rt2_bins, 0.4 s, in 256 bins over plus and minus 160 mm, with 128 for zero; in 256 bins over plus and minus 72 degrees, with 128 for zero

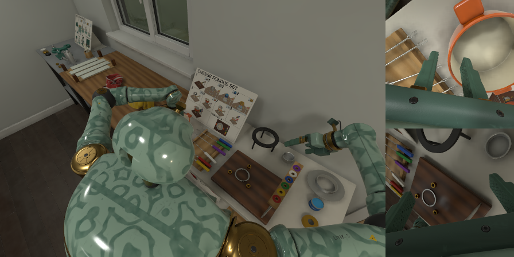R 568 -345 198, 15 54 -83, 40 -80 -45, 110. L 512 236 114, -1 0 -100, 87 50 -1, 34. Base. Camera -14 -175 824, 57 34 -75, 47 -88 -4

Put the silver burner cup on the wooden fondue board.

0 164 126 143 101 123 137 0 128 128 128 128 128 128 177 128 128 128
